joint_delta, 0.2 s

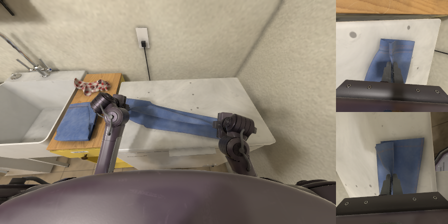R joints -22 17 -10 140 40 -90 76, 391 -253 895, 45 -6 -89, -88 11 -45, 4. L joints 2 5 -10 122 58 -94 37, 493 232 905, 50 -7 -87, 86 -11 50, 4. Torso joints 723. Base. Head 0 56. Camera 124 0 1421, 56 0 -83, 0 -100 0

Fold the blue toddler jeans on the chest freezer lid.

R480455506475507548458499 L482437529480499553443500 T522 B500500500
